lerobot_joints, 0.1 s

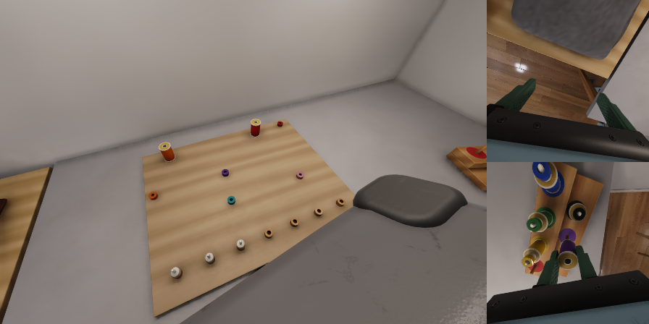R joints 110 116 -76 54 -87 95 -155, 82 -846 114, 0 0 -100, -100 -6 0, 30. L joints 64 108 -20 115 -70 94 -163, 352 507 181, 0 0 -100, 0 -100 0, 110. Torso joints 327. Base. Head -30 50. Camera 206 -39 423, 56 -32 -77, -50 -87 0
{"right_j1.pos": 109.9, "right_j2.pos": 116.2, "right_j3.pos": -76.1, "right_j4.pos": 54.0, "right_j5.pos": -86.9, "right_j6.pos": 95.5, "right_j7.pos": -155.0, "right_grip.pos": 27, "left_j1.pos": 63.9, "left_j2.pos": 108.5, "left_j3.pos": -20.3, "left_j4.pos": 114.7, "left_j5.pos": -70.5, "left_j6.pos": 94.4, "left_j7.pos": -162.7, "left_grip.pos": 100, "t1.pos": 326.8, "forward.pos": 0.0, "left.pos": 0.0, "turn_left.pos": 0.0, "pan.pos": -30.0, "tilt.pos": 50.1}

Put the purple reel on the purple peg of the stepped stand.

{"right_j1.pos": 110.6, "right_j2.pos": 116.0, "right_j3.pos": -78.5, "right_j4.pos": 53.7, "right_j5.pos": -86.3, "right_j6.pos": 93.6, "right_j7.pos": -155.3, "right_grip.pos": 0, "left_j1.pos": 63.9, "left_j2.pos": 108.5, "left_j3.pos": -20.3, "left_j4.pos": 114.7, "left_j5.pos": -70.5, "left_j6.pos": 94.4, "left_j7.pos": -162.7, "left_grip.pos": 100, "t1.pos": 326.8, "forward.pos": -0.1, "left.pos": -0.2, "turn_left.pos": 0.0, "pan.pos": -29.9, "tilt.pos": 50.1}
